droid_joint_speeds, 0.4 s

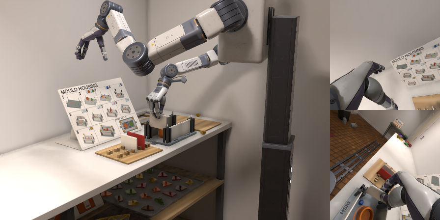R joints 35 43 -65 96 73 -46 -38, 458 -111 135, 0 3 -100, 26 96 3, 0, tips 15 38 124, 23 52 126, 6 53 125, -10 43 56, -22 42 51. L joints 59 16 -39 87 27 -94 34, 671 100 427, 0 0 -100, -100 5 0, 96, tips 15 12 123, 21 -106 124, 4 -106 125, -13 -107 122, -28 -104 102. Torso joints 915. Base. Camera -284 1721 666, 35 -90 -25, -93 -36 0

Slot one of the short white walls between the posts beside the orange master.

[0.00, -0.03, 0.00, -0.08, 0.05, -0.01, -0.06, 1.00, 0.000, 0.000, 0.000, 0.000, 0.000, 0.000, 0.000, 0.000, 0.000, 0.000, 0.000, 0.000, 0.000, 0.000, 0.000, 0.00, 0.00, 0.00, 0.00, 0.00, 0.00, 0.00, 0.00, 0.000, 0.000, 0.000, 0.000, 0.000, 0.000, 0.000, 0.000, 0.000, 0.000, 0.000, 0.000, 0.000, 0.000, 0.000, 0.000, 0.000, 0.000, 0.000]
